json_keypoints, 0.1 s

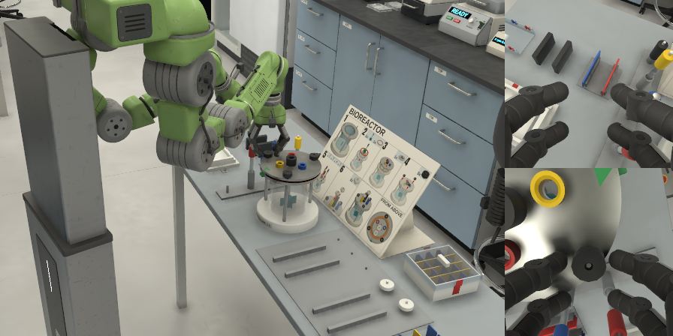R 507 62 189, 0 0 -100, -88 48 0, 32, tips 18 -24 146, 18 24 147, -18 24 147, -18 -23 147. L 535 225 247, 64 17 -75, 25 -97 0, 32, tips 18 24 147, 18 -24 147, -18 -25 147, -18 24 147. Base. Camera -481 -1223 1033, 51 71 -49, 82 -57 3
{"right": {"points": [506.6, 62.3, 308.8, 529.6, 49.4, 188.8, 484.0, 74.4, 188.7], "thumb": [18.1, -24.0, 146.2], "index": [18.4, 23.9, 146.8], "middle": [-18.4, 23.5, 146.7], "ring": [-18.4, -23.3, 146.6]}, "left": {"points": [458.4, 205.1, 337.0, 541.4, 200.1, 246.6, 528.3, 250.6, 246.8], "thumb": [18.4, 24.2, 146.8], "index": [18.4, -24.0, 146.6], "middle": [-18.4, -24.6, 146.6], "ring": [-18.4, 24.2, 146.7]}, "base": [0.0, 0.0, 0.000]}

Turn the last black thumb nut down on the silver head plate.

{"right": {"points": [505.4, 65.8, 308.0, 530.2, 56.5, 188.1, 480.9, 74.3, 188.0], "index": [18.4, 23.8, 146.9], "middle": [-18.4, 23.3, 146.0], "ring": [-18.4, -23.6, 146.7]}, "left": {"points": [458.5, 205.0, 336.9, 541.5, 199.9, 246.5, 528.3, 250.6, 246.8], "index": [18.4, -24.2, 147.3], "middle": [-18.4, -24.5, 146.6], "ring": [-18.4, 24.1, 146.8]}, "base": [-0.1, 0.1, 0.000]}
